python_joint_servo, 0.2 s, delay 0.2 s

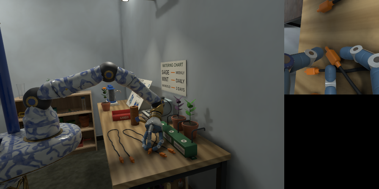R joints 29 66 16 69 -54 90 -31, 445 -314 21, -63 -48 -61, 49 36 -79, 27, tips 0 -22 147, 20 11 146, -17 8 145. Torso joints 524. Base. Camera 37 -853 384, 57 81 -17, 81 -58 -5
arm.servo_j([0.502, 1.154, 0.281, 1.207, -0.946, 1.569, -0.541])
arm.gripper.move(0.027)
arm.move_thumb(0.000, -0.022, 0.147)
arm.move_index(0.020, 0.011, 0.146)
arm.move_middle(-0.017, 0.008, 0.145)
torso.move(0.524)
base.move(0.000, 0.000, 0.000)

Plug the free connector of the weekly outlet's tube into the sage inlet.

arm.servo_j([0.503, 1.158, 0.280, 1.204, -0.946, 1.569, -0.544])
arm.gripper.move(0.012)
arm.move_thumb(0.000, -0.017, 0.146)
arm.move_index(0.015, 0.008, 0.145)
arm.move_middle(-0.014, 0.008, 0.146)
